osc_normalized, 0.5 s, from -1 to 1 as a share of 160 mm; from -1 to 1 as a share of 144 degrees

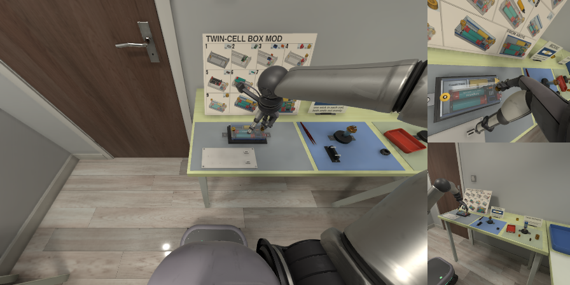R 461 -153 70, -20 26 -94, 58 -74 -33, 80, tips 13 -7 104, 20 86 105, 6 86 105, -8 34 55. Base. Camera 122 0 457, 58 1 -82, 1 -100 0

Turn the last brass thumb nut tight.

[0.232, -0.001, 0.013, 0.001, 0.002, -0.379, -1.00, 0.000, 0.000, 0.000, 0.000, 0.000, 0.000, -0.006, -0.005, 0.003, 0.000, 0.000, 0.000, 0.000, 0.000, 0.000]
